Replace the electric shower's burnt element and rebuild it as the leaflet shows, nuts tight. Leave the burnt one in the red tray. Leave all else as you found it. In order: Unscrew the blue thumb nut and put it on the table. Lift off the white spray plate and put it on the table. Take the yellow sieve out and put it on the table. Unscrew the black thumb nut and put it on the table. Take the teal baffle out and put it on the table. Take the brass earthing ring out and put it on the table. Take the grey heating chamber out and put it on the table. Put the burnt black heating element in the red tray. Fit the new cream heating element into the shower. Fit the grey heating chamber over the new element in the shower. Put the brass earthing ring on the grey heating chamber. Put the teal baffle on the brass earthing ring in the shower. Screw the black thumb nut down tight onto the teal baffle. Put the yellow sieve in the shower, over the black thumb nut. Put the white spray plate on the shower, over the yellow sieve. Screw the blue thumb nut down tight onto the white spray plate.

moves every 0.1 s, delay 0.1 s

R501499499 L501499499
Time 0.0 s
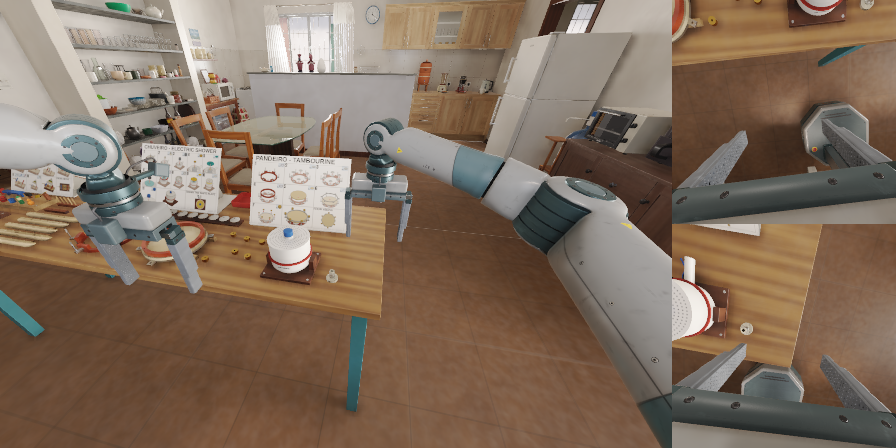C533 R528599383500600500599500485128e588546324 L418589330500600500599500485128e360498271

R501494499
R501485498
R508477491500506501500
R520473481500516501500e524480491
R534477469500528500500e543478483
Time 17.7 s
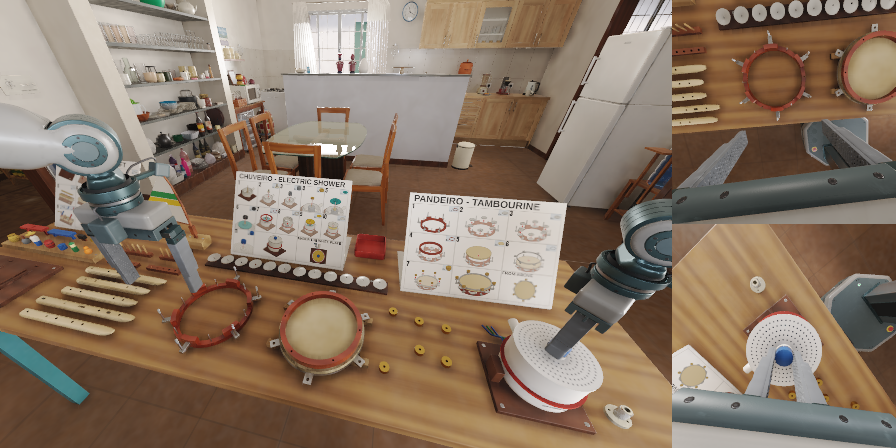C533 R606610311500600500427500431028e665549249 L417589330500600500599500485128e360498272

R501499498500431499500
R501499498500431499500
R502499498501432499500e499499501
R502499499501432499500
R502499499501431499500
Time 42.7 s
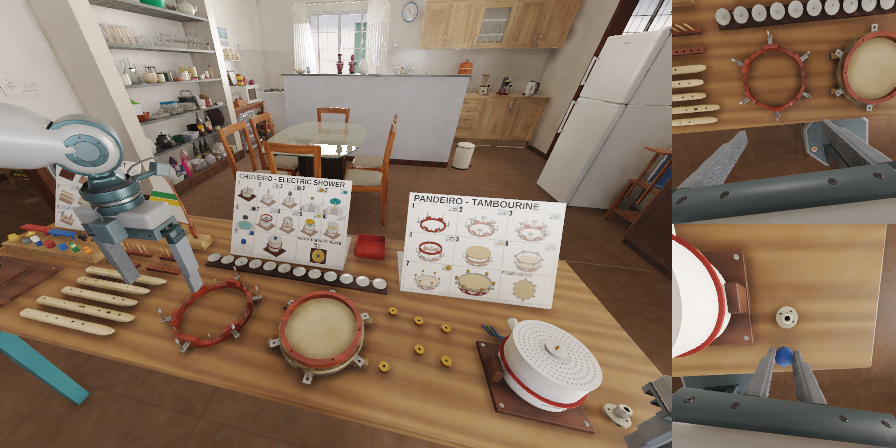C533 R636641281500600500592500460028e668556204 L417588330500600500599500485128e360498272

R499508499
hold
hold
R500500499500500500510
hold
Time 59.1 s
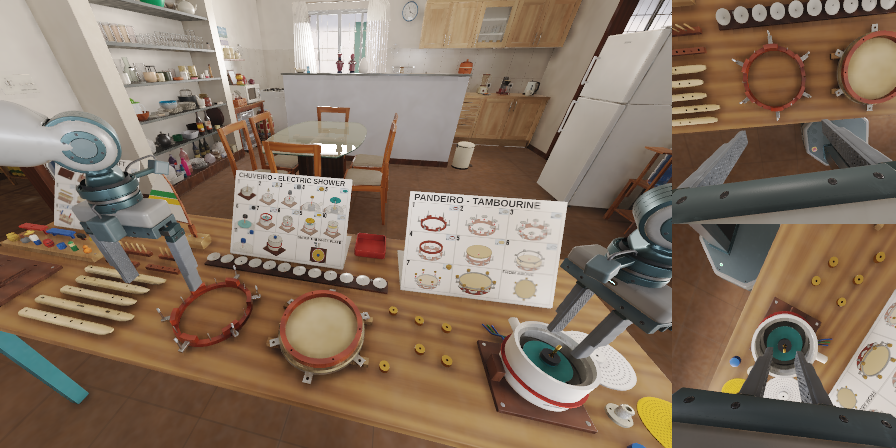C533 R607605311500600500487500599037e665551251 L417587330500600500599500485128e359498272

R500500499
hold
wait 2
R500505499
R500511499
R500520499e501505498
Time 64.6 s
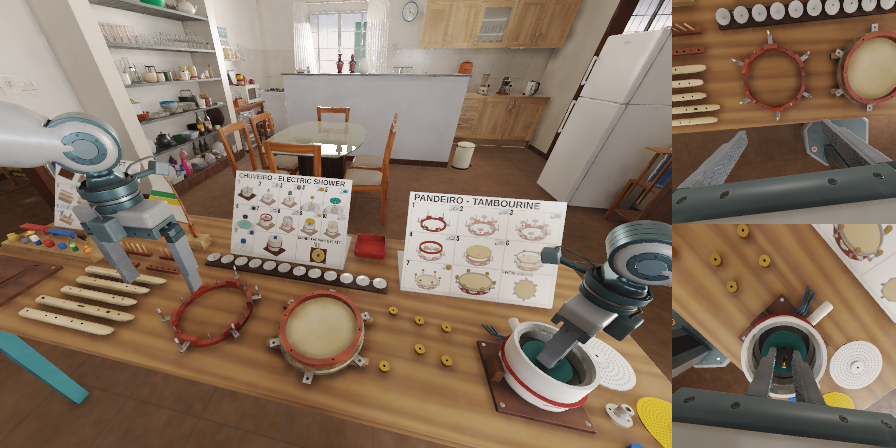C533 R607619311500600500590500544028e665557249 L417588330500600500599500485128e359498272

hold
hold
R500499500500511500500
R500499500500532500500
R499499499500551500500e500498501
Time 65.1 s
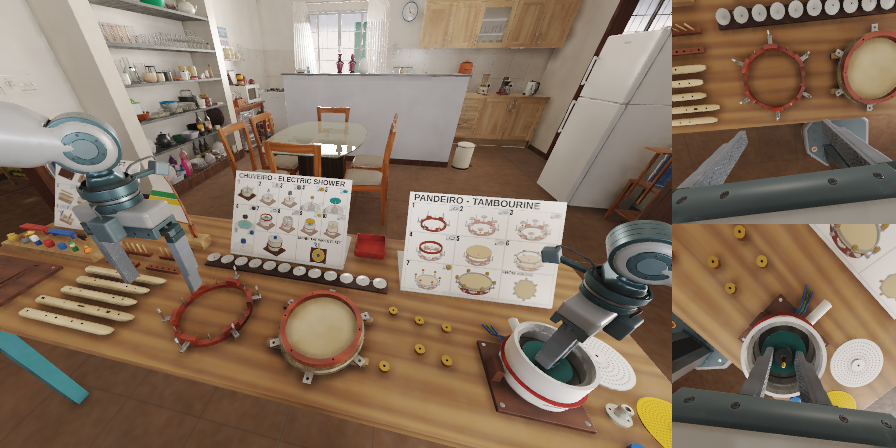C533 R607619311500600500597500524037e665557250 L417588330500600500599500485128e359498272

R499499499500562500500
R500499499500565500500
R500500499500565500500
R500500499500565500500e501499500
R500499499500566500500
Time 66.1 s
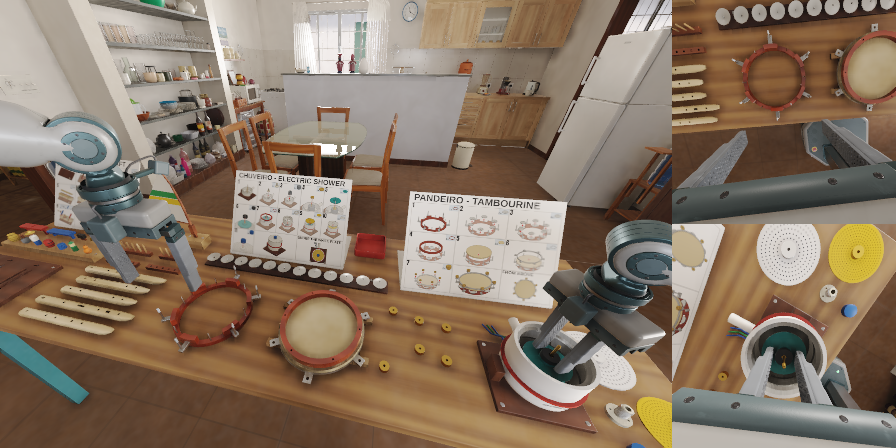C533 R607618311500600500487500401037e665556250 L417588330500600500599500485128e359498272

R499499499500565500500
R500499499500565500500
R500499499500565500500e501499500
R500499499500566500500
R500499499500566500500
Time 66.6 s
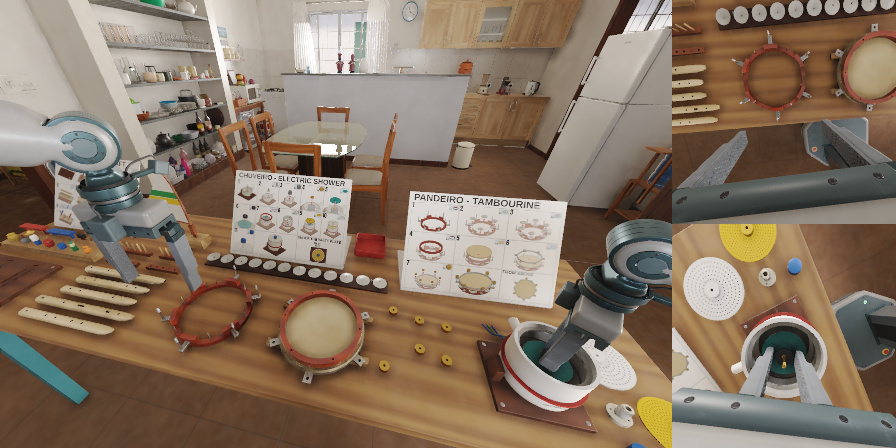C533 R607618311500600500415500447037e665556250 L417587330500600500599500485128e359498272

R500500499500566500500
R500500499500566500500e501498501
R500499499500566500500
R500499499500566500500
R499499499500565500500
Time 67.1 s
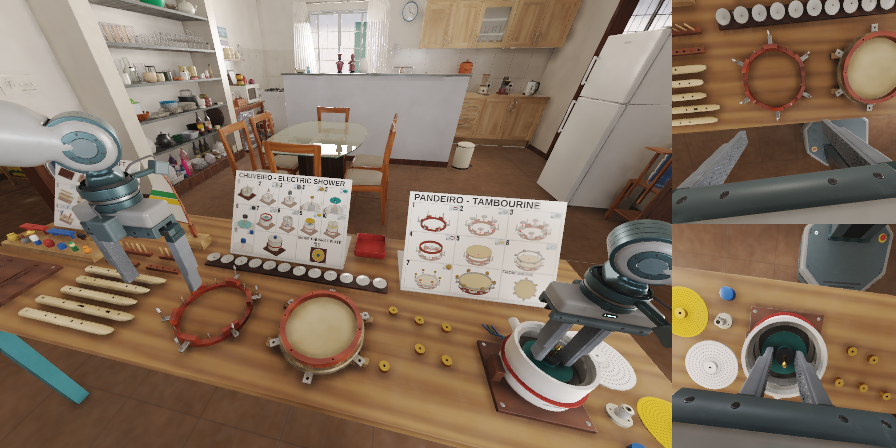C533 R607619311499600500409500541037e665556249 L417588330500600500599500485128e359498272

R499499499500565500500
R500499499500566500500e500499502
R500499499500566500500
R500499499500566500500
R500500499500565500500
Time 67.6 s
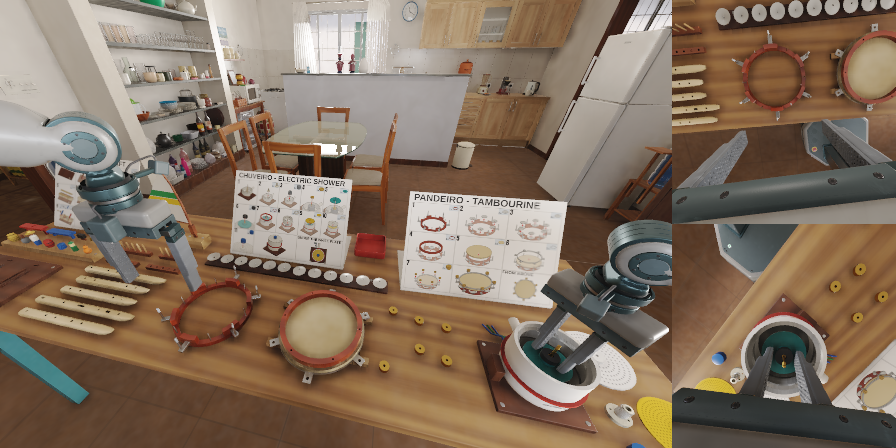C533 R607619311500600501493499600037e665556249 L417588330500600500599500485128e359498272

R500500499499554500500e500498503
R500499499499533500500
hold
R499499499500504500500
R499499499500501500463
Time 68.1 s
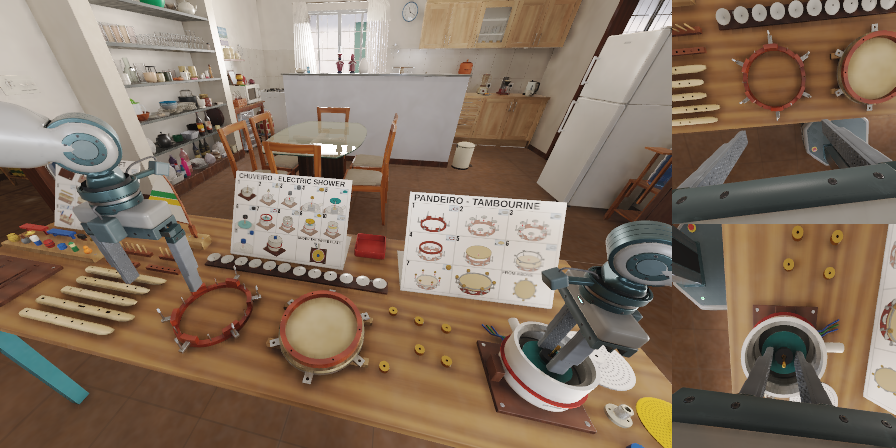C533 R607619311500600500532500595034e665556249 L417588330500600500599500485128e359498272

hold
hold
hold
R500499499501488500500
R500499499501467500500
R500499499501448500500
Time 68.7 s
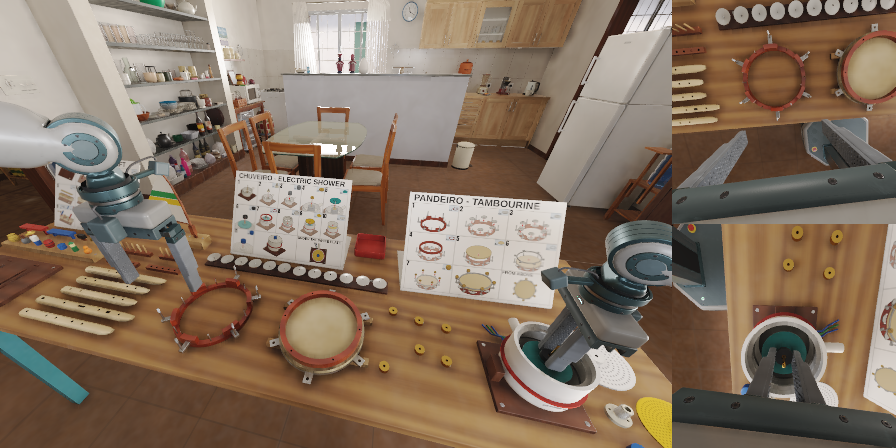C533 R607619311500600500525500597027e665556249 L417588330500600500599500485128e359498272

R500499499501439500500
R500499499501436500500e500500502
R500499499501435500500
R500499499501434500500
R500499499501434500500
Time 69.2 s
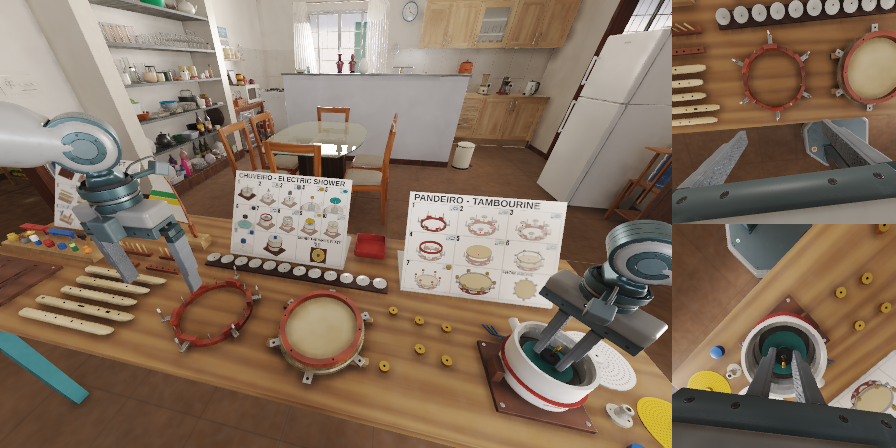C533 R607618311500600500431500573027e665556250 L417588330500600500599500485128e359498272

R500499499501434500500e501499500
R500499499501434500500
R500499499501434500500
R500499499501434500500
R500499499500434500500e501499501
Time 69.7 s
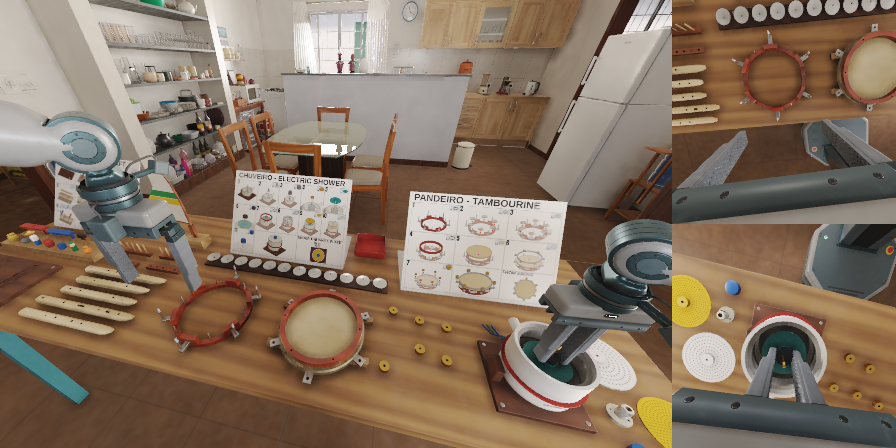C533 R607619311500600500401500483027e665556250 L417588330500600500599500485128e359498272

R500499499500434500500
R500499499500435500500
R500499499500435500500
R500499499500434500500
R500499499500434500500e500499502
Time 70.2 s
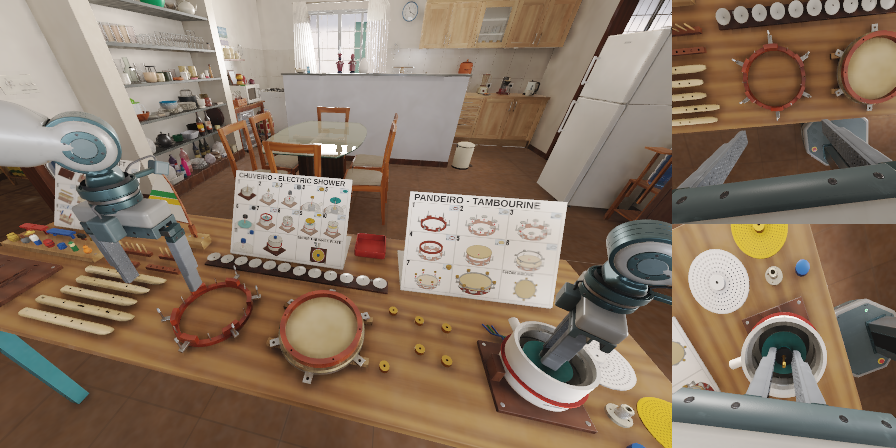C533 R607618311500600500450500413027e665557249 L417588330500600500599500485128e359498272

R500499499500434500500
R500499499500434500500
R500499499500434500500
R500499499500434500500
R500499499500434500500e500498502
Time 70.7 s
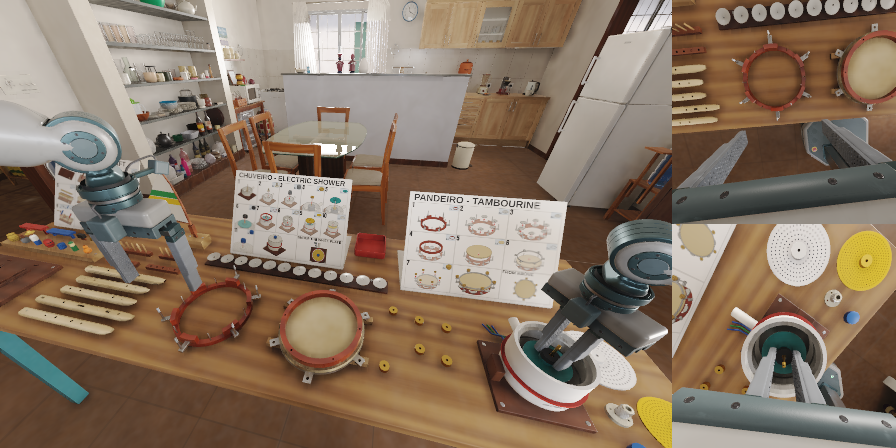C533 R607618311500600500554500416027e665557249 L417588330500600500599500485128e359498272

R500499499500434500500
R500499499500435500500
R500499499500435500500
R500499499501434500500
R500499499501434500500e500498501
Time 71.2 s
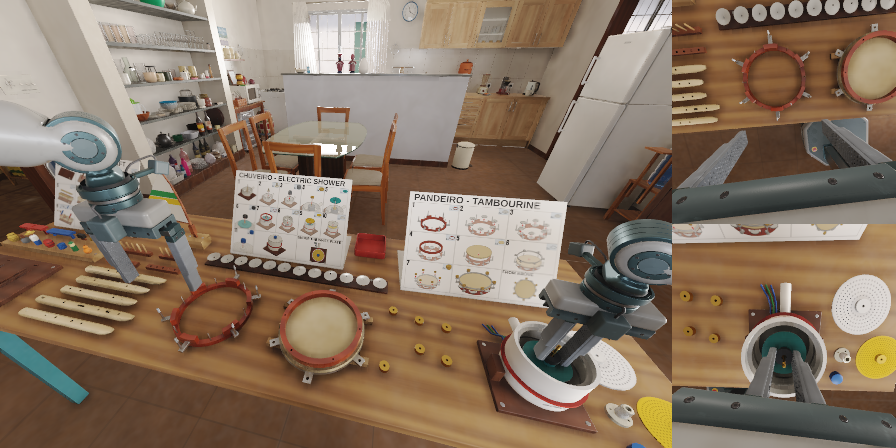C533 R607618311500600500599500487027e665557249 L417588330500600500599500485128e359498272

R500499499501446500500
R500499499501467500500
hold
hold
R500499499500499500500
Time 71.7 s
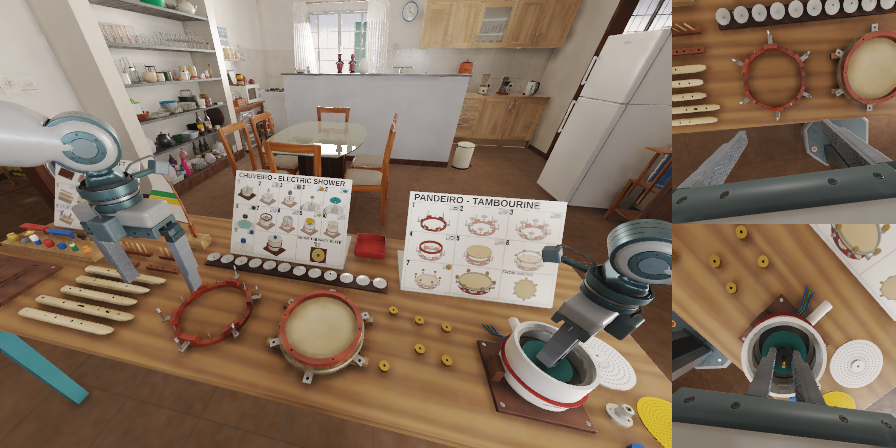C533 R607618311500600500590500544027e665556249 L417588330500600500599500485128e359498272

hold
R500499499500500500510
hold
hold
hold
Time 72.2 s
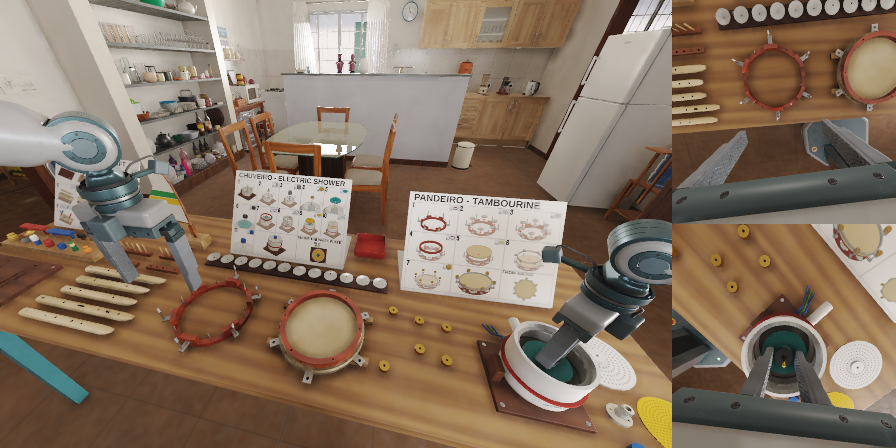C533 R607618311500600500590500545037e665556249 L417588330500600500599500485128e359498272

R500499500500503500500
R500499500500521500500
R500499499500542500500
R499499499500558500500
R499499499500564500500
R500500499500565500500e500500501
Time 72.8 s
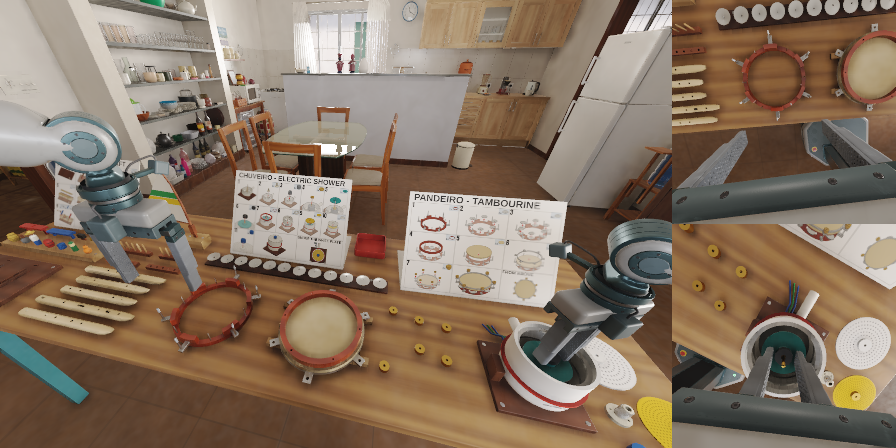C533 R607618311500600500600500497037e665557249 L417588330500600500599500485128e359498272

R500500499500566500500
R500499499500566500500
R500499499500566500500e501497501
R499499499500565500500
R499499499500565500500
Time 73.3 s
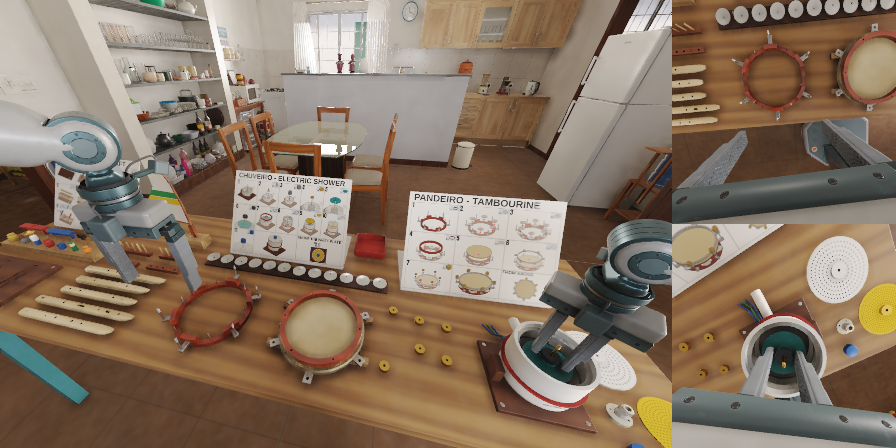C533 R607618311500600500553500415037e665556249 L417588330500600500599500485128e359498272

R499499499500566501500
R500499499500566501500
R500499499500566500500
R500499499500566500500e500498502
R500499499500566500500
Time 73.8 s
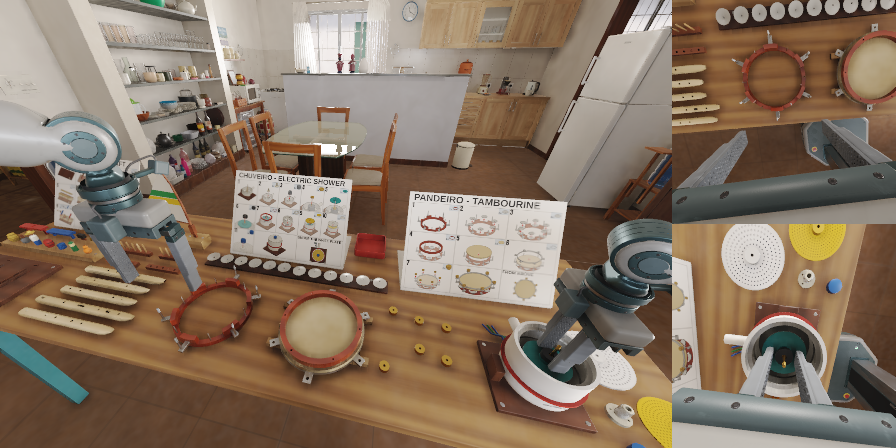C533 R607618311500600500459500409037e665556250 L417588330500600500599500485128e359498272

R500499499500565500500
R500500499500565500500
R500500499500566500500e500499502
R500499499500566500500
R500499499500566500500
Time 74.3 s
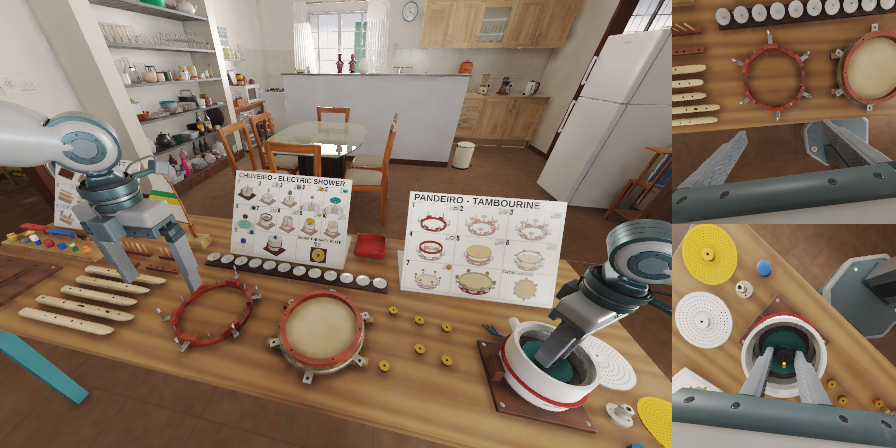C533 R607618311500600500401500484037e665556249 L417588330500600500599500485128e359498272

R500499499500565500500
R500499499500565500500e501499501
R500499499500566500500
R499499499500562500500
R499500499500544500500
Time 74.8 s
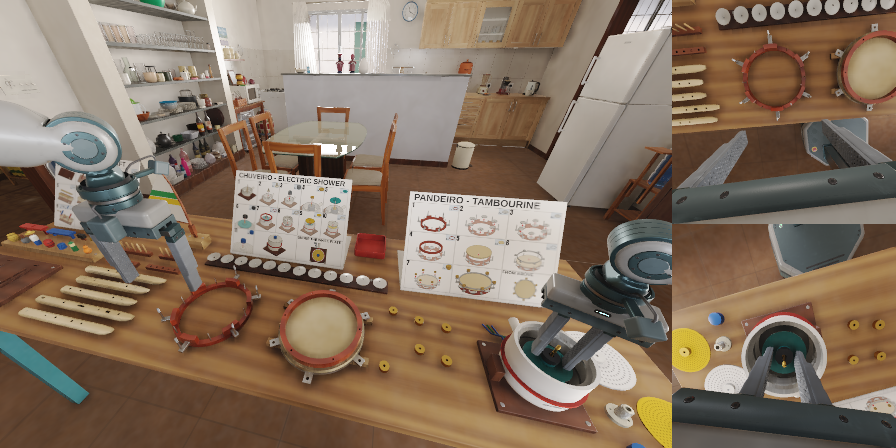C533 R607618311500600500431500573037e665556249 L417588330500600500599500485128e359498272

R500499499500523500500
R500499499
R500499499500502500463
hold
hold
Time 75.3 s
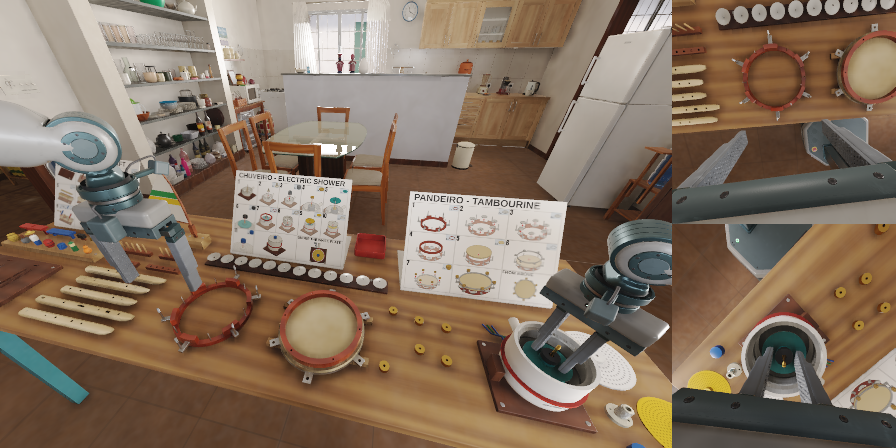C533 R607618311500600500455500590027e665556249 L417588330500600500599500485128e359498272

hold
R500499499500496500500
R500499499500478500500
R500499499500457500500e500499502
R500499499500442500500
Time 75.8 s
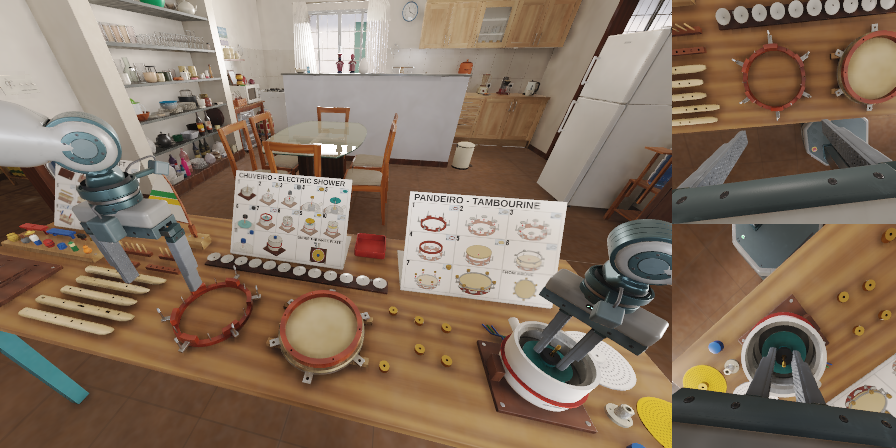C533 R607618311500600500437500578027e665556249 L417588330500600500599500485128e359498272

R500499499500437500500
R500499499501435500500e500499501
R500499499501435500500
R500499499501434500500
R500499499501434500500
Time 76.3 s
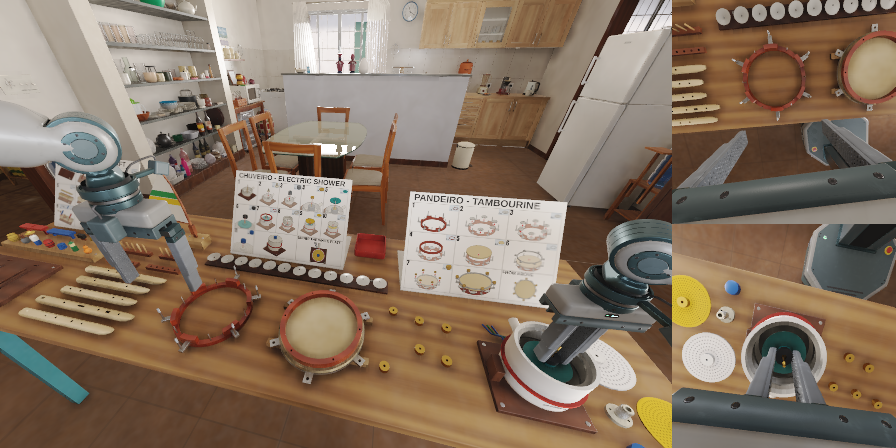C533 R607618311500600500401500483027e665556249 L417588330500600500599500485128e359498272

R500499499501434500500
R500499499501434500500e500499501
R500499499501434500500
R500499499501434500500
R500499499500434500500
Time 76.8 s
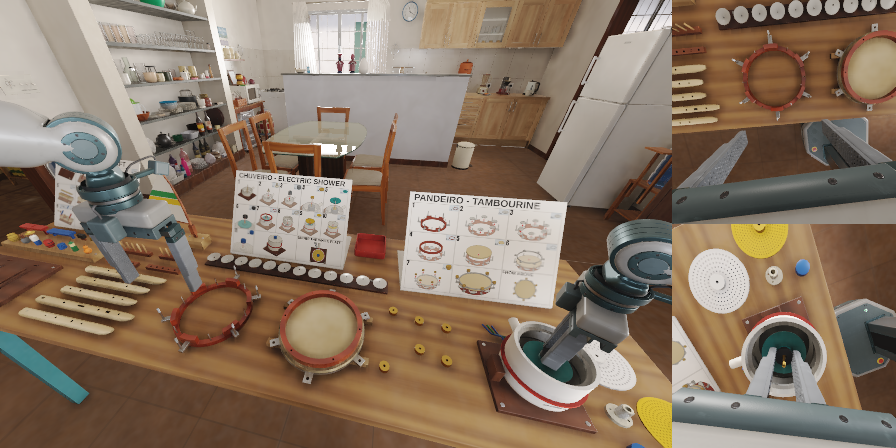C533 R607618311500600500460500408027e665556249 L417588330500600500599500485128e359498272

R500499499500435500500e501499501
R500499499501435500500
R500499499501434500500
R500499499501434500500
R500499499501434500500
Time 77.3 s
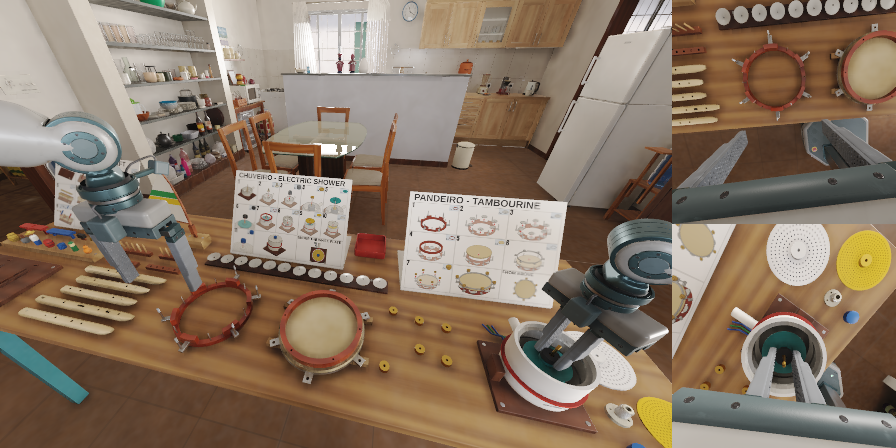C533 R607618311500600500545500411027e665556249 L417588330500600500599500485128e359498272

R500499499501434500500e500499501
R500499499501434500500
R500499499501434500500
R500499499501434500500
R500499500501434500500e500499501
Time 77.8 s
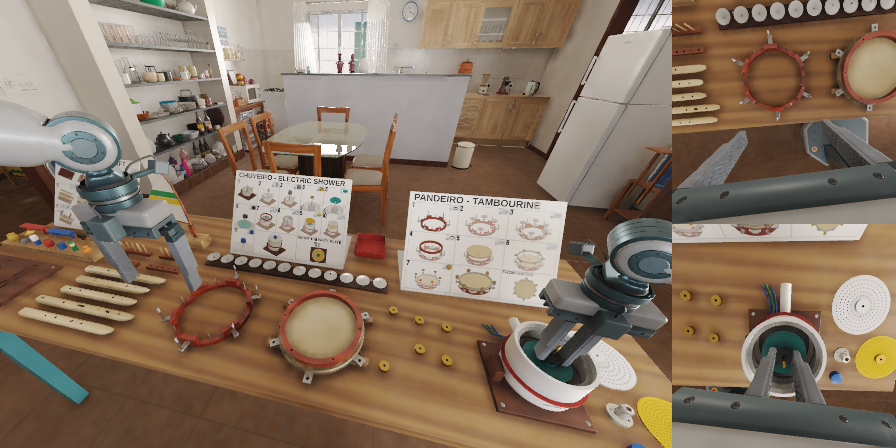C533 R607618311500600500599500488027e665557250 L417588330500600500599500485128e359498272

R500499500501438500500
R500499500501456500500
hold
hold
hold
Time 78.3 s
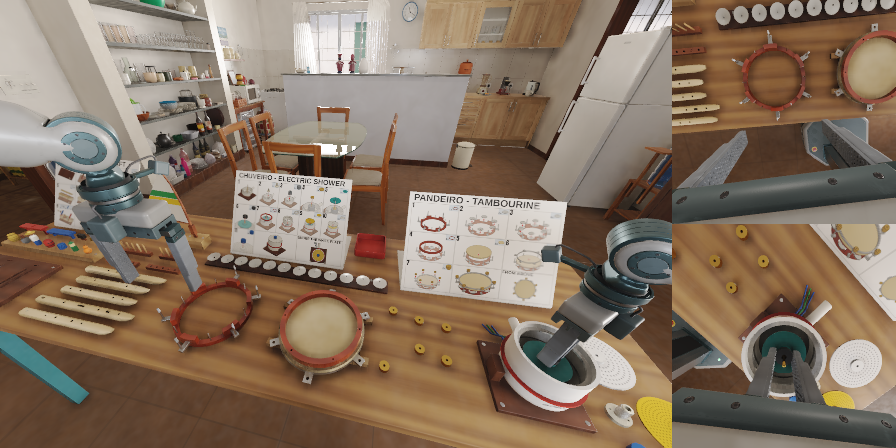C533 R607618311500600500590500544027e665556250 L417588330500600500599500485128e359498272

hold
hold
R500499499500500500510
hold
hold
hold
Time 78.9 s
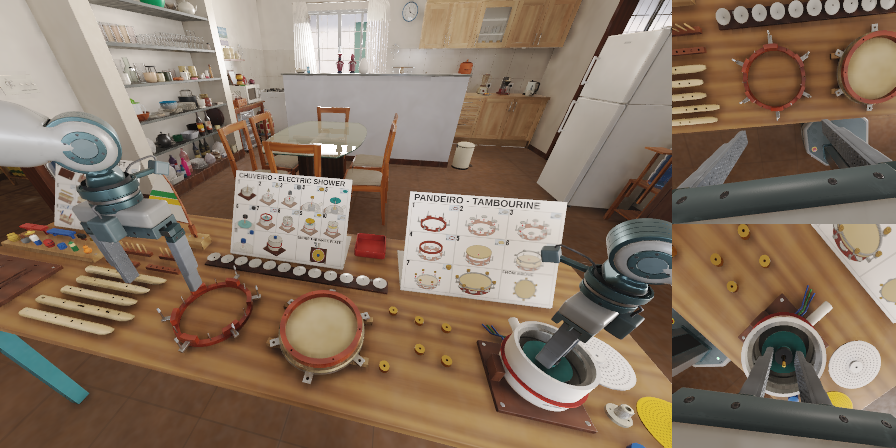C533 R607618311500600500589500545037e665556250 L417588330500600500599500485128e359498272

R500499499500512500500
R500499499500533500500
R500500499500551500500
R499500499500561500500e501500500
R499499499500565500500
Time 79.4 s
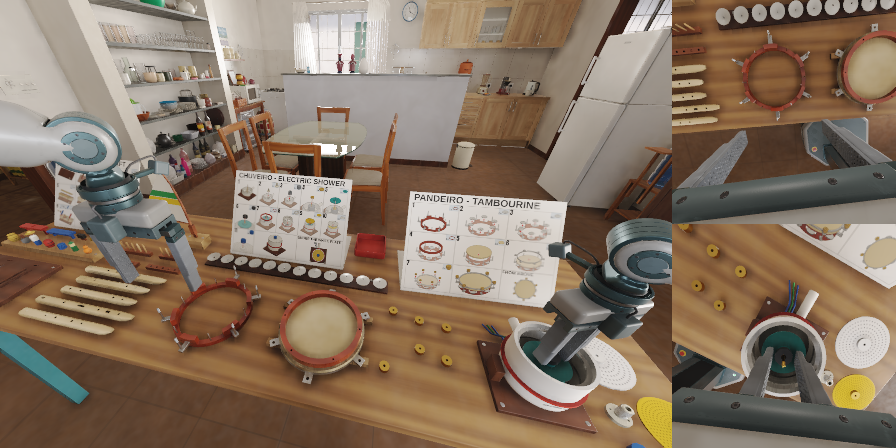C533 R607618311500600500600500497037e665557250 L417588330500600500599500485128e359498272

R499499499500566500500
R500499499500566500500
R500499499500565500500e501498500
R500499499501565500500
R500499499501566500500
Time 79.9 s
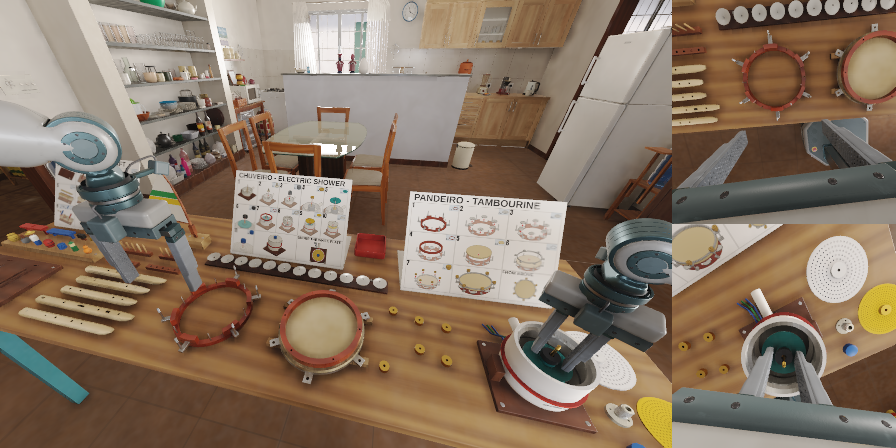C533 R607618311500600500553500415037e665556250 L417588330500600500599500485128e359498272

R500499499500566500500
R500499499500566501500e500498501
R500500500500566501500
R500499500500566500500
R500499499500565500500
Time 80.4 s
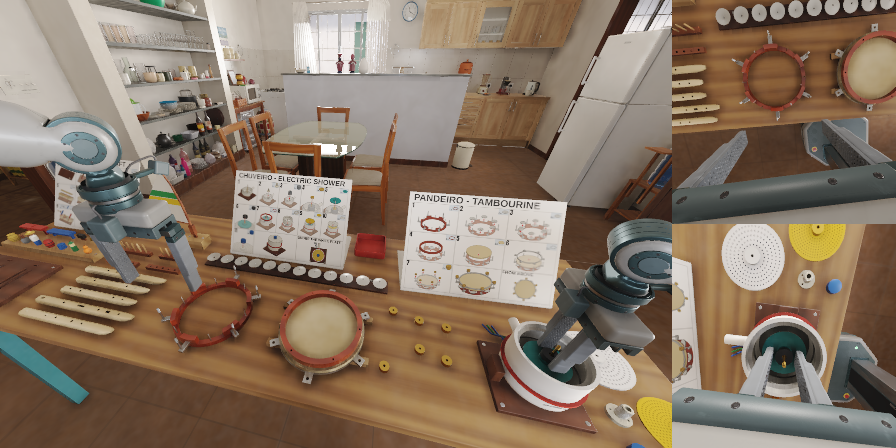C533 R607618311500600500450500413037e665556249 L417588330500600500599500485128e359498272

R499499499500565500500
R499500499500566500500e500499501
R500499499500566500500
R500499499500566500500
R500499499500566500500
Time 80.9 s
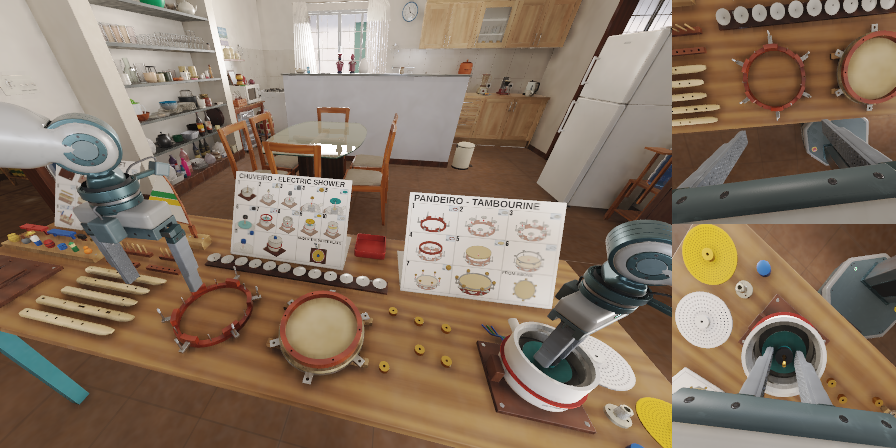C533 R607619311500600500401500484037e665557249 L417588330500600500599500485128e359498272

R500499499500565500500e500498501 Le501500501
R500499499500565500500
R500499499500566500500
R500499499500566500500
R500500499500554500500
